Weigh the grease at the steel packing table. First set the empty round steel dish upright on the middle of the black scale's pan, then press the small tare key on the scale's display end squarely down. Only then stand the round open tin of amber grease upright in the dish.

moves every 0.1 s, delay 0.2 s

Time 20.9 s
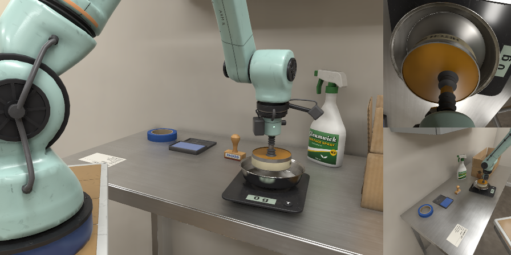C514 R543560422505600508497509400000e495436385

R500509499
hold
hold
R499500499
hold
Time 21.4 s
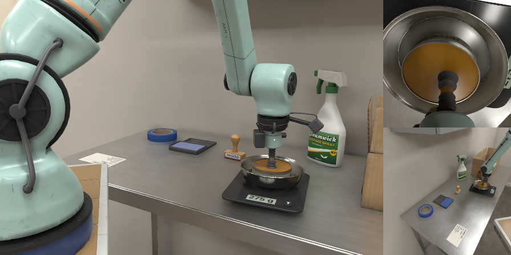C514 R543565422505600508496508400000e497438387

R499501499500500500530
R499500499
hold
R500499500
R499497500
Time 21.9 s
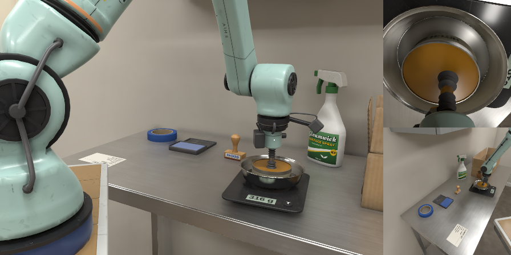C514 R543565422505600508496508400040e497438387

R499494500
R499490500
R499482499501500498500
R498473498502500496500
R494469496505500492500
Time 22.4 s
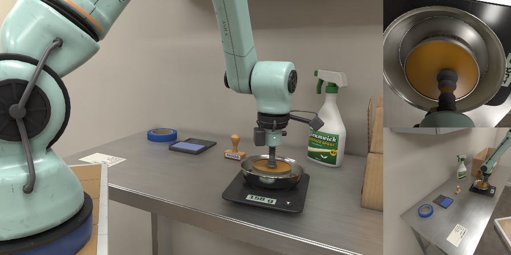C514 R543563422505600508496508400040e496437386

R491467494508500488500
R488468492509500486500
R485470490508501486500
R483472488507501487500
R484474488507500489500
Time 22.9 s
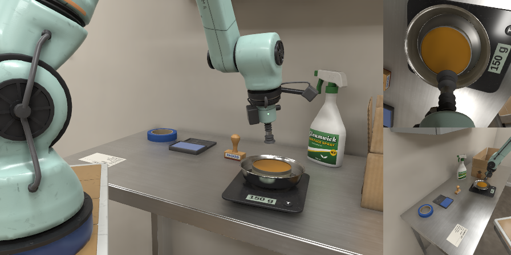C514 R540547419522596519499520402040e480425380

R487481491505500493500
R491489494502500497500
R496494497
hold
R499499499
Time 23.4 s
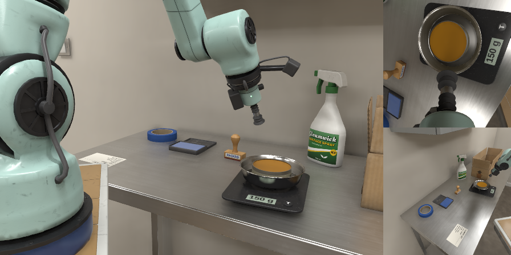C514 R533536414537588528502530405040e460418376

hold
hold
hold
hold
hold
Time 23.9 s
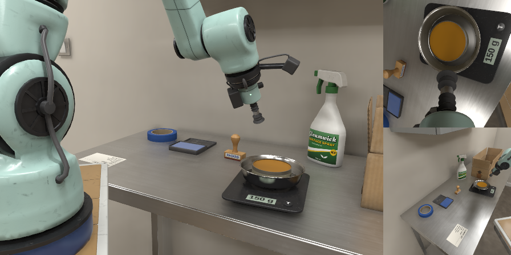C514 R533535414537589528502530404040e460418376

hold
hold
hold
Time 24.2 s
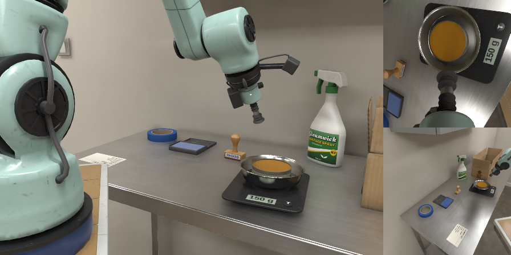C514 R533535414537589528502530404040e460418376

hold
R499499500
done
